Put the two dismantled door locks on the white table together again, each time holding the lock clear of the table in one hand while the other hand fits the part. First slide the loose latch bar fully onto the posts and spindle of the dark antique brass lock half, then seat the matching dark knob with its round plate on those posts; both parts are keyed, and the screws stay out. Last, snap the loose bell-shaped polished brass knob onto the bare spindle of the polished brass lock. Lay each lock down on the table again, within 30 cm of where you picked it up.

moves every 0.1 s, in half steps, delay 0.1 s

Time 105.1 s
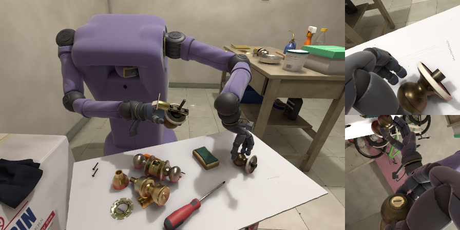C529 R499566360539468414592512537040t517512606i526567607m507567607e393579422 L560604363493595470423476441062t517498606i526421606m507421606e568541431

hold
hold
hold
Lt500495499i500506500m500506500
Lt500489499i500512500m500512500
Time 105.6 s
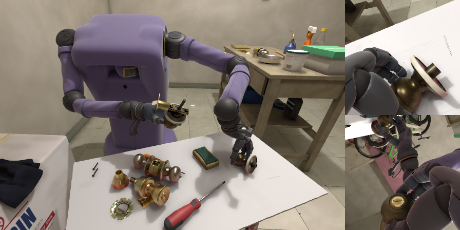C529 R499566360539468414592512537040t517512606i526567607m507567607e393579422 L560606362493595470423476441062t517498606i526421606m507421606e568542430

Lt500489500i500512500m500512500
Lt500488500i500512500m500512500
Lt500500501i500509500m500496500
Lt501483498i500510498m500505499
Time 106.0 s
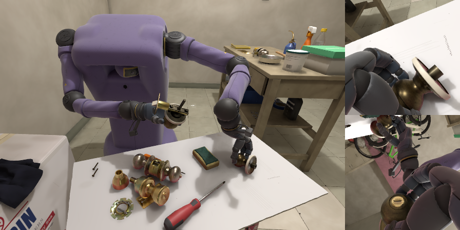C529 R499566360539468414592512537040t517512606i526567607m507567607e393579422 L560606362493595470423476441043t517490606i526432607m507432607e568542430

Lt503465491i500521493m500511497
Lt505452481i500530487m500516495
L498492502i500530487m500517495
L500470502t505454480i500533485m500520494
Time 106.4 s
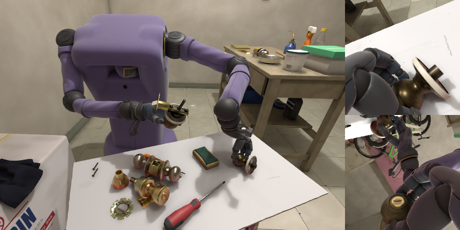C529 R499566360539468414592512537040t517512606i526567607m507567607e393579422 L560606362493595470423476441040t517488606i526432607m507432607e568542430

L498442502498498502500
L494420499501496506500
L489414496504490512500
L482424490507480523500
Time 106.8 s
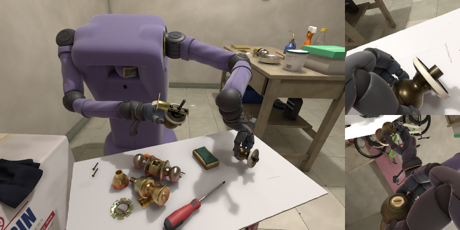C529 R499566360539468414592512537040t517512606i526567607m507567607e393579422 L559594362491595470425473439040t517487606i526432607m507432607e569537430

L476436485509472533500
L473444484509470537500
L474446486509470537500e479478467
Re499494496 L474448486509470537500e481468468
